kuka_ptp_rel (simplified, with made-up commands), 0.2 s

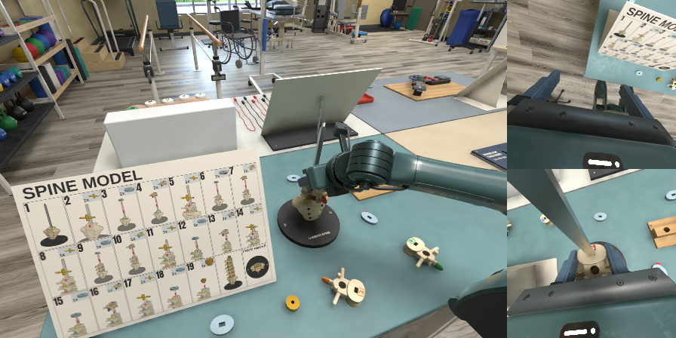R joints 50 73 -59 126 -140 65 59, 490 -305 143, 69 -1 -73, -1 -100 0, 49. L joints 148 60 -118 108 -57 105 -135, 361 299 380, 0 0 -100, 0 -100 0, 110. Torso joints 324. Base. Head -18 38. Camera 111 -27 525, 75 -24 -62, -31 -95 0

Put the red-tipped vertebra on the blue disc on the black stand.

R: PTP_REL {A1 -0.06, A2 -0.01, A3 -0.03, A4 0.00, A5 -0.09, A6 -0.10, A7 0.06}
R: GRIP(64.1)
